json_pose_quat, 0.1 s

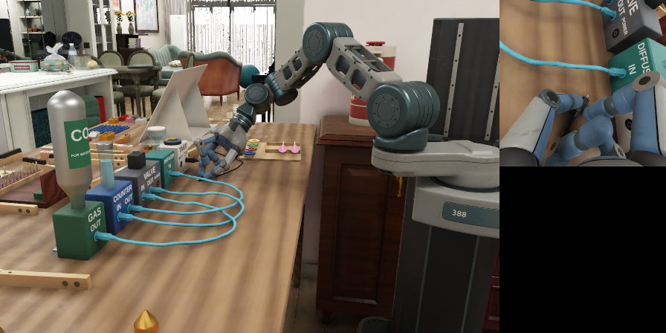R 110 -636 18, 62 -34 -71, -48 -88 0, 7, tips 0 -13 158, 21 0 125, 0 13 157, 24 0 98. Base. Camera 1103 -115 380, -89 -35 -29, -37 93 0
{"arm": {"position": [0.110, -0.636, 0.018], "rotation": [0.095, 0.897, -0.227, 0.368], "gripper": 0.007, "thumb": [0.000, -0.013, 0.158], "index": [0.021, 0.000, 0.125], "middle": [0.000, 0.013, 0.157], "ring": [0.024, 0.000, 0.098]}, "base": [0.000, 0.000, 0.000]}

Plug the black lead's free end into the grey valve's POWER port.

{"arm": {"position": [0.109, -0.632, 0.017], "rotation": [0.090, 0.899, -0.216, 0.369], "gripper": 0.000, "thumb": [0.000, -0.011, 0.157], "middle": [0.000, 0.010, 0.155]}, "base": [0.000, 0.000, 0.001]}
